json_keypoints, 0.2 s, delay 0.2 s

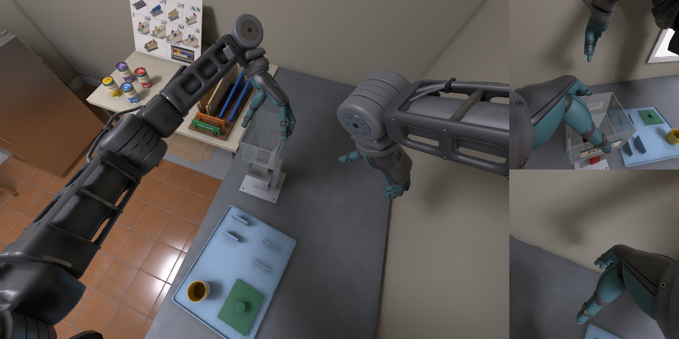R 511 -133 372, 15 12 -98, -11 -99 -13, 96, tips 15 -12 123, 21 106 124, 4 106 125, -13 107 122. L 551 128 346, -59 -1 -81, -2 100 0, 96, tips 15 11 123, 21 -104 125, 4 -101 126, -13 -101 122. Base. Head 22 63. Camera 218 24 803, 42 17 -89, 38 -93 0
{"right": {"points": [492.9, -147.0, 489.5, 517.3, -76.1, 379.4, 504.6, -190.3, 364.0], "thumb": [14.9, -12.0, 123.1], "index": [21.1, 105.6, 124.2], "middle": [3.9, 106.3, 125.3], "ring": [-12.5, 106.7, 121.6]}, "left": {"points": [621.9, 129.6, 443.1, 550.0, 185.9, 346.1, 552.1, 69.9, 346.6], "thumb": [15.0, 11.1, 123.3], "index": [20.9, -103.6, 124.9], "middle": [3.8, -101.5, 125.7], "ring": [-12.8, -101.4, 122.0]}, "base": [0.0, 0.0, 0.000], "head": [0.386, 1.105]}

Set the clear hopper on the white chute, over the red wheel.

{"right": {"points": [493.0, -146.9, 489.6, 517.4, -75.9, 379.5, 504.7, -190.2, 364.1]}, "left": {"points": [622.1, 129.1, 432.7, 550.4, 179.8, 335.9, 552.2, 76.0, 335.8], "thumb": [15.1, -20.0, 127.4], "index": [19.2, -84.7, 128.9], "middle": [4.8, -91.9, 125.8], "ring": [-11.8, -95.5, 122.9]}, "base": [-0.2, 0.0, 0.000], "head": [0.384, 1.105]}
